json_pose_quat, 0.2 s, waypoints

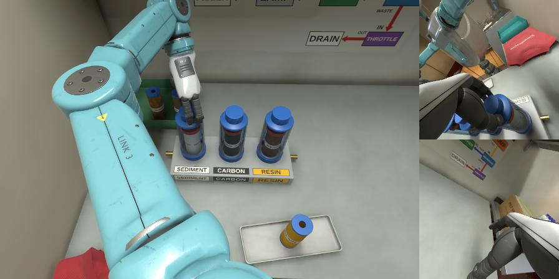R 461 -105 258, 0 0 -100, 100 0 0, 96, tips 15 -12 123, 21 106 124, 4 106 125. L 380 524 217, 0 0 -100, 58 81 0, 41, tips 16 -18 125, 22 -74 126, 4 -73 125. Base. Camera 70 256 671, 48 32 -82, 53 -85 -2
{"right": {"position": [0.461, -0.105, 0.258], "rotation": [0.000, 0.707, 0.707, 0.000], "gripper": 0.096, "thumb": [0.015, -0.012, 0.123], "index": [0.021, 0.106, 0.124], "middle": [0.004, 0.106, 0.125]}, "left": {"position": [0.380, 0.524, 0.217], "rotation": [0.000, -0.305, -0.953, 0.001], "gripper": 0.041, "thumb": [0.016, -0.018, 0.125], "index": [0.022, -0.074, 0.126], "middle": [0.004, -0.073, 0.125]}, "base": [0.000, 0.000, 0.000]}

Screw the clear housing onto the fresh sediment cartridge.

{"right": {"position": [0.460, -0.105, 0.258]}, "left": {"position": [0.380, 0.524, 0.216], "rotation": [-0.002, -0.070, -0.998, -0.002], "gripper": 0.052, "thumb": [0.015, -0.013, 0.125], "index": [0.021, -0.079, 0.126], "middle": [0.004, -0.079, 0.125]}, "base": [0.000, 0.000, 0.001]}
